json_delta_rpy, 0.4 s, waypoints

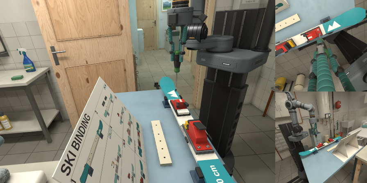R 425 16 288, -1 0 -100, -21 -98 0, 31. Base. Camera 960 476 471, -49 -75 -45, -81 58 -7

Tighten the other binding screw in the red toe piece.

{"arm": {"position": {"x": -4.8, "y": 2.6, "z": -0.3}, "rotation": {"roll": 0.4, "pitch": 0.1, "yaw": 42.0}, "grip": 0.12}, "base": {"forward": -0.1, "left": -0.1, "turn_left": 0.0}}
